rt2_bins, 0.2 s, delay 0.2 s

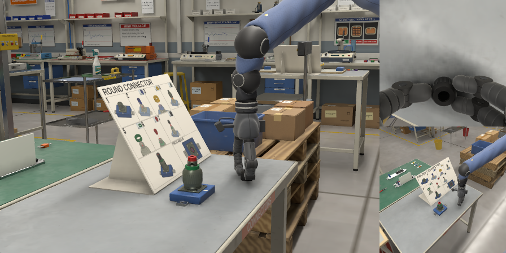R 652 -158 860, -1 0 -100, 58 -81 -1, 25, tips 0 -25 159, 15 22 160, -15 22 160. Camera 80 1022 1246, 53 -83 -19, -84 -54 -2

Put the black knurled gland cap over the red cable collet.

0 128 128 130 128 128 128 241 128 131 127 128 125 127 128 125 127
